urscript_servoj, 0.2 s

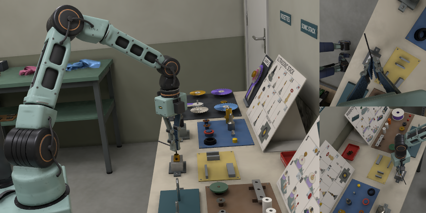R joints -54 32 -41 102 25 55 68, 476 190 77, -1 0 -100, 91 41 0, 3. Torso joints 274. Base. Camera 131 -1048 646, 23 92 -31, 96 -27 -10
servoj([-0.9378, 0.5659, -0.7073, 1.7847, 0.4444, 0.9603, 1.1952])
rq_move(249)
set_torso([0.274])
set_base([0.000, 0.000, 0.0000])

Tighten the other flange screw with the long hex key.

servoj([-1.0153, 0.6077, -0.8156, 1.7837, 0.5176, 0.9778, 1.6299])
rq_move(255)
